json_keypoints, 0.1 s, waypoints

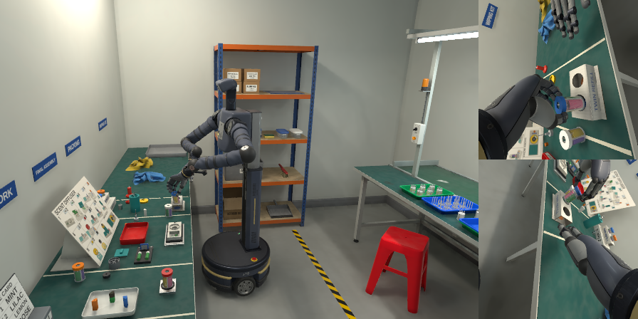R 362 64 856, 15 -10 -98, 55 84 0, 28, tips 55 104 74, 27 143 97, 4 150 106, -18 145 97, -40 123 85. L 474 328 901, 39 15 -91, -37 93 -1, 35, tips 15 -22 124, 21 -72 125, 4 -72 125, -13 -66 122, -28 -69 109. Base. Camera 630 2073 1620, -28 -92 -29, -96 29 2
{"right": {"points": [343.8, 75.9, 974.0, 349.0, 43.7, 856.1, 375.0, 83.6, 856.0], "thumb": [55.5, 104.1, 74.3], "index": [26.9, 143.5, 96.5], "middle": [4.4, 150.0, 106.4], "ring": [-17.8, 145.1, 97.4], "little": [-39.9, 122.7, 85.0]}, "left": {"points": [427.7, 309.8, 1010.4, 464.0, 353.5, 901.1, 484.6, 302.5, 901.4], "thumb": [15.1, -22.2, 124.1], "index": [21.2, -72.2, 125.4], "middle": [3.9, -72.2, 125.4], "ring": [-12.7, -66.4, 121.7], "little": [-27.7, -68.9, 109.0]}, "base": [0.0, 0.0, 0.000]}

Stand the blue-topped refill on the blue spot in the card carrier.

{"right": {"points": [344.8, 76.2, 973.6, 349.7, 43.8, 855.7, 376.0, 83.7, 855.5], "thumb": [55.7, 103.9, 73.5], "index": [26.9, 142.9, 97.4], "middle": [4.4, 153.2, 102.1], "ring": [-17.9, 145.0, 97.5], "little": [-39.9, 122.7, 84.8]}, "left": {"points": [424.3, 308.4, 1004.1, 465.9, 346.9, 896.3, 481.2, 309.0, 896.5], "thumb": [16.1, -37.8, 120.9], "index": [20.8, -62.3, 123.5], "middle": [4.1, -65.8, 123.6], "ring": [-12.7, -66.4, 121.8]}}
